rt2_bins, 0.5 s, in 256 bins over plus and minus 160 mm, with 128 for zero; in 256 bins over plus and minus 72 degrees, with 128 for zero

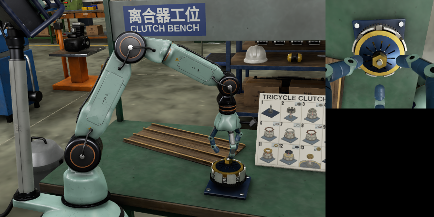R 219 -430 152, 0 0 -100, -85 52 0, 59, tips 0 -38 147, 32 19 147, -33 19 146. Base. Camera -990 -679 772, 87 35 -34, 35 -93 -7

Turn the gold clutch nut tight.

0 128 128 181 128 128 128 148 128 128 128 128 128 128 128 128 128 128 128 128
